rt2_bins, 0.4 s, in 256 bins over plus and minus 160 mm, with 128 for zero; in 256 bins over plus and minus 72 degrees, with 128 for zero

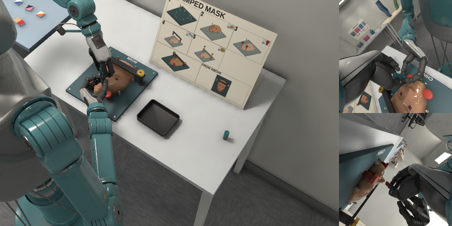R 352 -3 99, 92 37 -12, -38 93 0, 10, tips 15 35 124, 24 60 124, 6 60 124. L 362 0 143, -8 -4 -100, 5 100 -4, 26, tips 15 -27 124, 23 -67 126, 6 -67 125. Base. Camera -46 -733 1154, 38 38 -84, 72 -69 2

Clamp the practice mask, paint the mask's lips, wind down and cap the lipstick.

0 128 128 128 128 128 128 255 128 128 128 128 128 128 128 128 128 128 128 128 128 128 128 214 128 124 128 128 133 128 129 131 128 128 128 128
